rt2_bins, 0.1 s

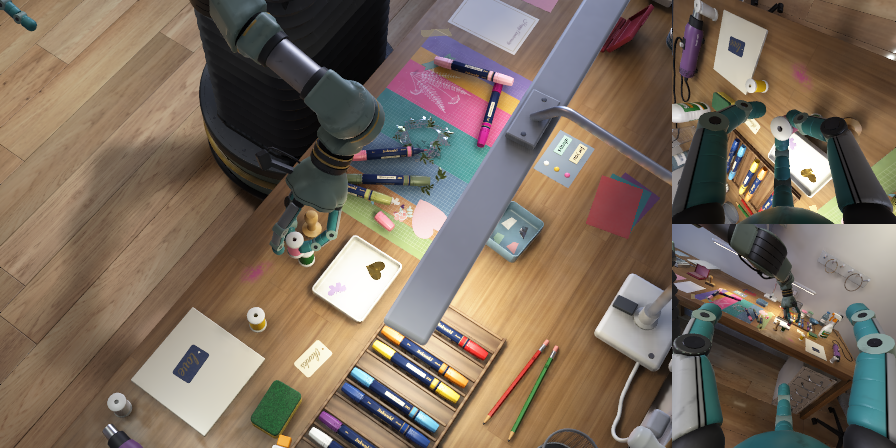R 540 -90 295, -13 99 -7, 99 12 -9, 142, tips 0 -82 147, 71 41 147, -71 41 147. L 592 450 100, 57 -6 -82, -49 -82 -29, 26, tips 0 11 147, 28 -16 147, -15 -12 145. Camera 1007 834 1251, -37 -27 -89, -58 81 0

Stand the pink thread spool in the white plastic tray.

0 128 128 128 128 128 128 0 128 128 128 128 128 128 128 128 128 124 141 128 127 127 142 236 128 128 128 128 128 128 128 128 128
